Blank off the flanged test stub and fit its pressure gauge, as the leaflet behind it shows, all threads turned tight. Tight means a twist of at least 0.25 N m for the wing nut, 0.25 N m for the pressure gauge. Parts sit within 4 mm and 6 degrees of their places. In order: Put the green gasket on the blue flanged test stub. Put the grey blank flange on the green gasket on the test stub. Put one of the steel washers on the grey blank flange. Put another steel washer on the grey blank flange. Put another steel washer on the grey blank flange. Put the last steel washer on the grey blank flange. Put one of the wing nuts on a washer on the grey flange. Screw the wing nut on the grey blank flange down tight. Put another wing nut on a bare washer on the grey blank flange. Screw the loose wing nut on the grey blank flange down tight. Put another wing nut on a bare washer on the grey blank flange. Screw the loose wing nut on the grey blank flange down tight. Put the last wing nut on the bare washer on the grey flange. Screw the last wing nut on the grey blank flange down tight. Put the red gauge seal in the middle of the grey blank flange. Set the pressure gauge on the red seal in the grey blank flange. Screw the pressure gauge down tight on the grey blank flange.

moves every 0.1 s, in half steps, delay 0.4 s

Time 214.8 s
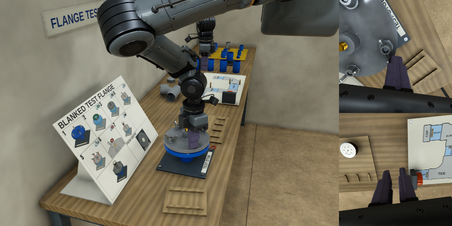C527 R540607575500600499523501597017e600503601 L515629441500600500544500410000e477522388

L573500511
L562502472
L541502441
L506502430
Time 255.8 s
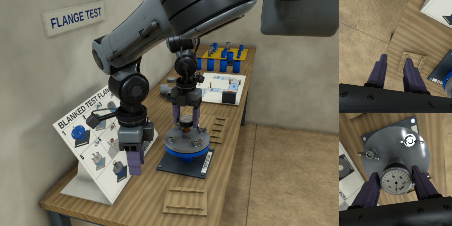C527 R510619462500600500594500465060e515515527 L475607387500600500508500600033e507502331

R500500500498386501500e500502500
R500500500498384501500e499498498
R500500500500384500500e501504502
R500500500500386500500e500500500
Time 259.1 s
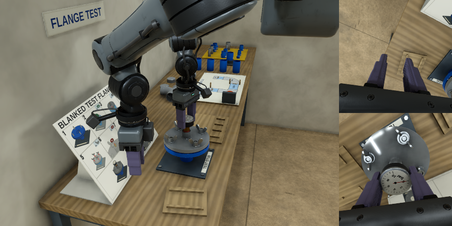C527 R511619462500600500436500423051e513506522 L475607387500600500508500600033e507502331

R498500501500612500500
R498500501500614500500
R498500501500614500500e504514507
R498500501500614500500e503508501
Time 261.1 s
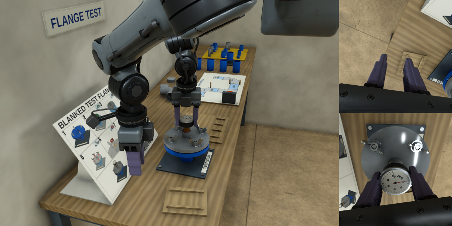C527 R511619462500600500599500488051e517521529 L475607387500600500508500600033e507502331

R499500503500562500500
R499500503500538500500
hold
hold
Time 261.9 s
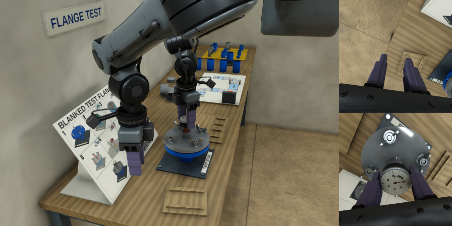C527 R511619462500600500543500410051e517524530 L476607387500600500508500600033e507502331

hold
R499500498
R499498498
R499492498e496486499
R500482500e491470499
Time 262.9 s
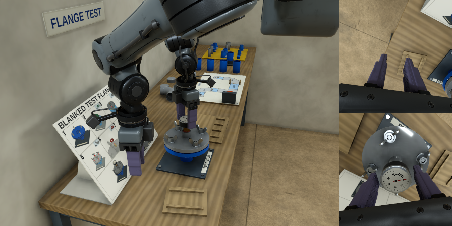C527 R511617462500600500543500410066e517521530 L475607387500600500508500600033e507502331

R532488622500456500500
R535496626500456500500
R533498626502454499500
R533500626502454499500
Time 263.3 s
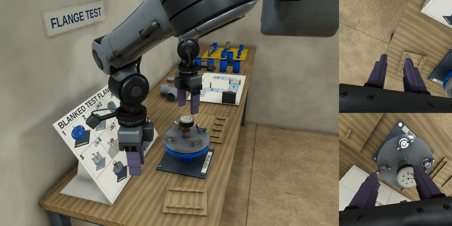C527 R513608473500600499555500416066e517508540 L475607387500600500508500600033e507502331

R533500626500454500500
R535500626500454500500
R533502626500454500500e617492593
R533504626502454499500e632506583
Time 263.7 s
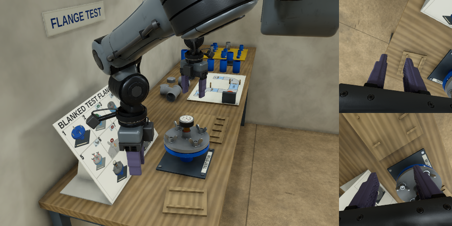C527 R520606497500600499577500436066e528501565 L475607387500600500508500600033e507502331

R533502626502454499500e640514570 Le498498501
R533502626500454500500e646516555 Le498496501
R533504626500454500500
R532504622502456499500
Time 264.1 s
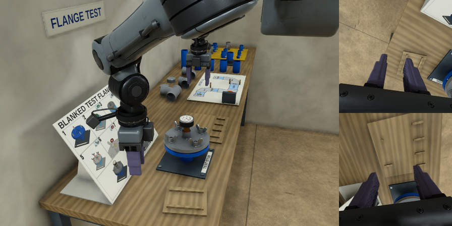C527 R528606528500600499595500470066e551498587 L475607387500600500508500600033e507502331

R528504611503460501500
R522504583501468502500e577510503
R515502556500478500500
R507500527
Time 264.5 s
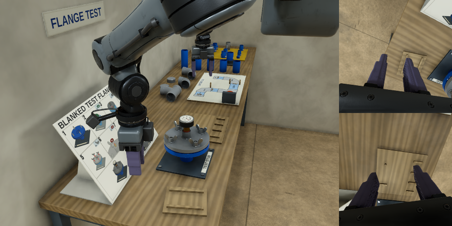C527 R535607556500600499600500504066e582501599 L475607387500600500508500600033e507502331

hold
hold
hold
hold
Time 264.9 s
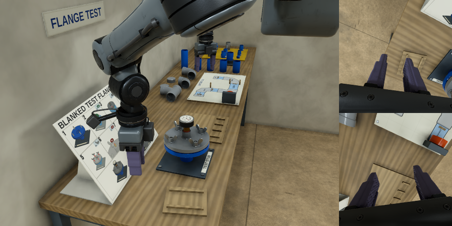C527 R540607575500600499596500528066e599502601 L476607387500600500508500600033e507502331

hold
hold
hold
hold
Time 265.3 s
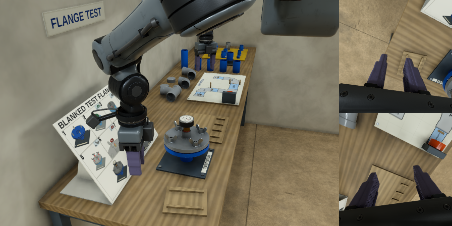C527 R540607576500600500596500529066e599502601 L475607387500600500508500600033e507502331

hold
hold
hold
hold
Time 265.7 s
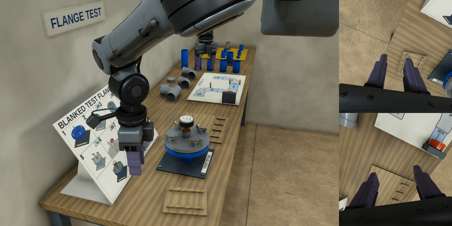C527 R540607576500600500596500529066e599502601 L475607387500600500508500600033e507502331

hold
hold
hold
hold
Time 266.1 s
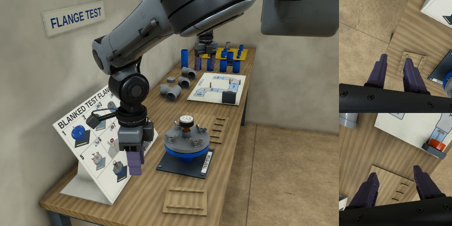C527 R540607576500600500596500529066e599502601 L475607387500600500508500600033e507502331

done
